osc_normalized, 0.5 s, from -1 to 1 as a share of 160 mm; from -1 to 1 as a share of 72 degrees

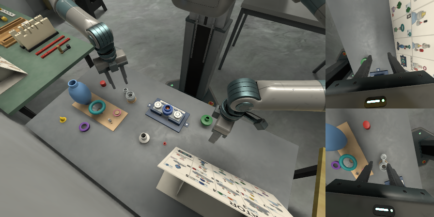R 460 -201 120, 0 0 -100, -86 50 0, 53. L 459 302 121, 0 0 -100, 100 0 0, 60. Base. Camera 767 261 713, -43 -29 -86, -53 85 -2

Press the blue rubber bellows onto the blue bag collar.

[0.247, -0.286, 0.384, 0.000, 0.000, 0.000, 0.17, 0.000, 0.000, 0.000, 0.000, 0.000, 0.000, 0.06, 0.000, 0.000, 0.000]
